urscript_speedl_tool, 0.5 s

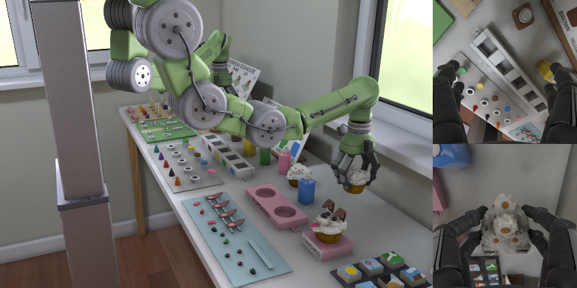R 374 539 1047, 1 100 0, 94 -1 33, 46, tips 19 -31 146, 18 31 146, -18 32 146, -18 -31 146. L 5 476 1566, 0 100 0, 94 0 -34, 126, tips 18 74 147, 18 -74 147, -18 -74 147, -18 74 147. Base. Camera 639, -1 37 93, 100 2 0

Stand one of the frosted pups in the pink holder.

speedl(in_tool([0.013, -0.073, -0.077, 0.00, 0.00, -0.63]), a=5) # right
rq_move(156) # right
set_thumb([0.000, -0.006, 0.000]) # right
set_index([0.000, 0.007, 0.000]) # right
set_middle([0.000, 0.006, 0.001]) # right
set_ring([0.000, -0.004, 0.001]) # right
speedl(in_tool([0.000, 0.000, 0.000, 0.00, 0.00, 0.00]), a=5) # left
rq_move(0) # left
set_thumb([0.000, 0.000, 0.000]) # left
set_index([0.000, 0.000, 0.000]) # left
set_middle([0.000, 0.000, 0.000]) # left
set_ring([0.000, 0.000, 0.000]) # left
set_base([0.000, 0.000, 0.000])
